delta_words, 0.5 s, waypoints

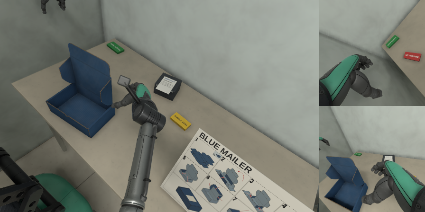R -60 486 435, -65 67 37, 49 -1 87, 80, tips 15 -1 124, 21 94 125, 4 94 125, -13 95 122, -28 94 107. L -474 486 985, -19 97 17, -68 -1 -73, 80, tips 15 1 124, 21 -94 126, 4 -94 125, -12 -95 122, -28 -94 107. Base. Camera 775, 10 76 64, 99 -13 0

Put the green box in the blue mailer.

R right 2 down 2 away 4 tipaway 0 close 1t500500500i500500500m499499500r500500500l500502500 L right 2 down 4 away 4 tipaway 0 open 1t500500500i500500500m500500500r500500500l500499499 B565521366
